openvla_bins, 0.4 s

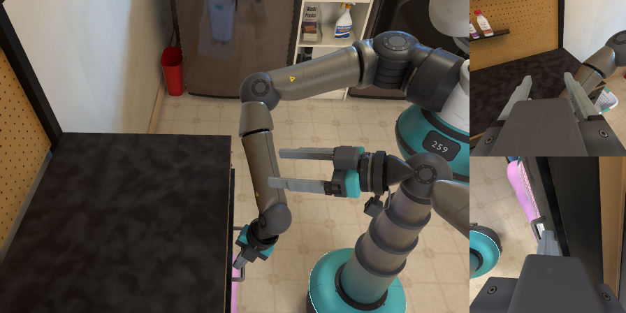R 9 272 946, -33 63 70, -87 -50 3, 0. L 81 19 661, -89 -4 46, 35 -70 62, 60. Camera 949, 0 -67 -74

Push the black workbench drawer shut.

123 128 128 128 128 128 1 128 128 128 128 128 128 192
